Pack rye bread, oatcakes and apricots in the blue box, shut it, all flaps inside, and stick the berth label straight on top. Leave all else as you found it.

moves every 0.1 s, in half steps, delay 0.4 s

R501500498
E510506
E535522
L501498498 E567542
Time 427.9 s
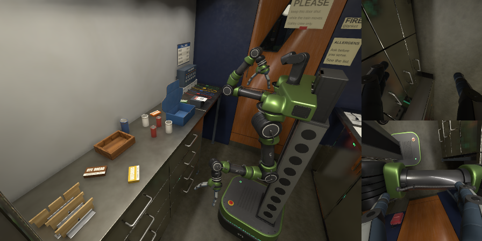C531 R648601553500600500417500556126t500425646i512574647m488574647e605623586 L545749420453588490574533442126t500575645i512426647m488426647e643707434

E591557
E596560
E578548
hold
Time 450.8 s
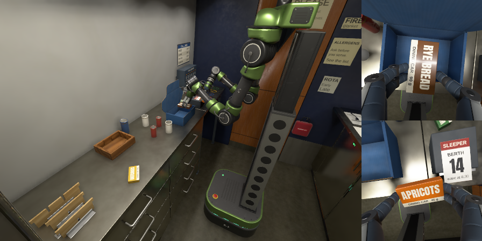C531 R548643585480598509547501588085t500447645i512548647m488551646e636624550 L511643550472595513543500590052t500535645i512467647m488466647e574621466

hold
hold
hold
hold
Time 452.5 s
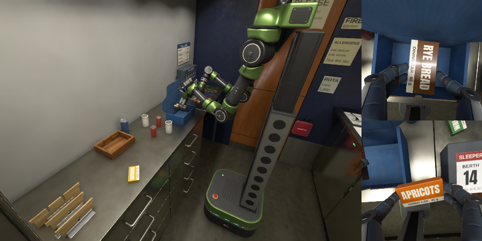C531 R539643582484598507544500590085t500447645i512548647m488551646e626623555 L505650554472595513543500590052t500535645i512467647m488466647e570620470

L503536497t500498500i500502500m500502500
Lt500501500i500499500m500499500
Lt500502500i500498500m500498500
Lt500503500i500496500m500497500
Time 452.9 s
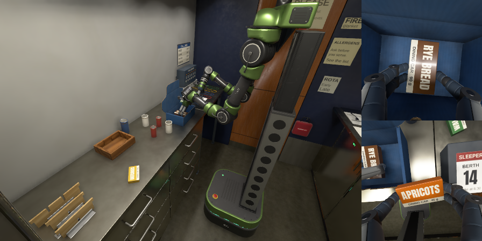C531 R539643582484598507544500590085t500447645i512548647m488551646e626623555 L505666554472595513543500590052t500535645i512467647m488466647e572621468

Lt500504500i500495500m500496500
Lt500506500i500493500m500494500
Lt500504500i500495500
hold
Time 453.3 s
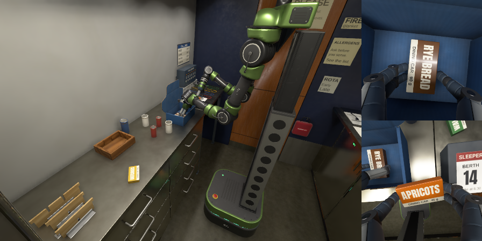C531 R539643582484598507544500590085t500447645i512548647m488551646e626623555 L506671554472595513543500590056t500538645i512465647m488465647e573621467

Lm500498500
hold
hold
L501472504492498503500t500508500i500492500m500491500
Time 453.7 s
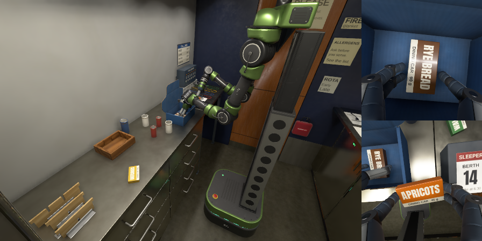C531 R539643582484598507544500590085t500447645i512548647m488551646e626623555 L506671554472595513543500590067t500543646i512459647m488459647e573621467

R499500496 L501444504483494506500t500517500i500483500m500483500
R484500486 L497404492476486509500t500523500i500478500m500478500
R464500472 L488384468474478510500i500482500m500482500
R437502450 L472382434480474503500
R413502431 L457400399488472496500
R397504416 L443430372497478491500
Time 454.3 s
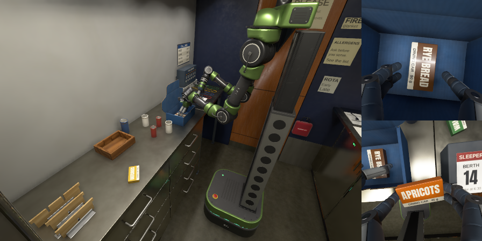C531 R539643581484598507544500590085t500447645i512548647m488551646e626623555 L505666554470595508542506591089t500554646i512448647m488447647e572621469

R391504410 L437454357503482486500
R393506411 L435474349510486486500
R400506417 L436484347514488486500
R420504431 L437492349515488488500
